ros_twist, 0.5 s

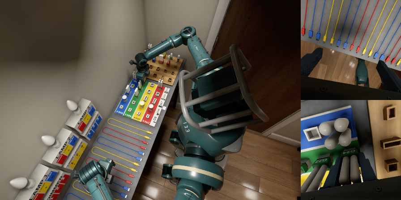R 440 -337 53, 0 0 -100, -11 -99 0, 31. L 395 313 233, 0 0 -100, 0 -100 0, 110. Base. Camera 169 322 1045, 16 -46 -87, -96 -27 -4

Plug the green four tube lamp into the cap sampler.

right_twist: {linear: {x: 0.000, y: 0.000, z: 0.002}, angular: {x: -0.01, y: 0.00, z: 0.00}}
right_gripper: {position: 0.045}
left_twist: {linear: {x: 0.000, y: 0.000, z: 0.000}, angular: {x: 0.00, y: 0.00, z: 0.00}}
left_gripper: {position: 0.110}
cmd_vel: {linear: {x: 0.000, y: 0.000}, angular: {z: 0.000}}
